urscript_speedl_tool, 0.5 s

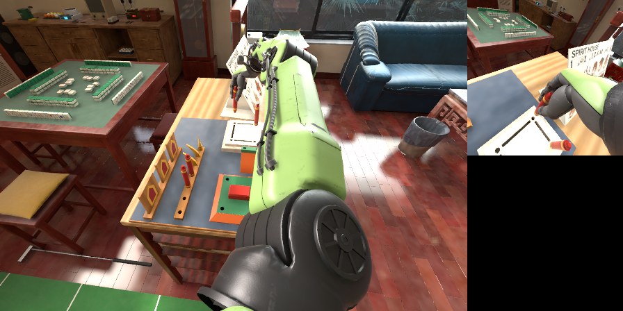R 5 427 753, -23 96 -16, -37 7 93, 11, tips 15 33 125, 24 58 126, 6 60 125, -10 41 60. Base. Head -62 46. Camera 607, -1 72 70, 100 1 0

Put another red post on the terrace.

speedl(in_tool([-0.019, 0.001, 0.085, -0.08, -0.05, 0.01]), a=5)
rq_move(255)
set_thumb([0.000, 0.000, 0.000])
set_index([0.000, 0.000, 0.000])
set_middle([0.000, 0.000, 0.000])
set_ring([0.000, 0.000, 0.000])
set_base([0.000, 0.000, 0.000])
set_head([0.00, 0.00])
